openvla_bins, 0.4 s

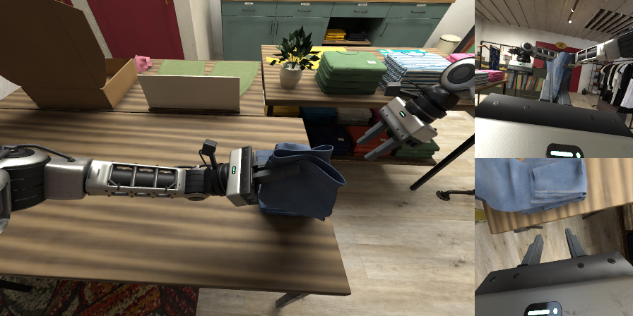R 336 -25 502, -42 58 69, 5 -75 66, 44. L 100 15 359, 91 -21 -35, -5 79 -61, 6. Base. Head 0 49. Camera 1341, 0 -66 -75

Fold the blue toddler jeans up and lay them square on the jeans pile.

128 128 128 128 128 128 102 129 109 147 96 124 130 12 128 128 128 128 128
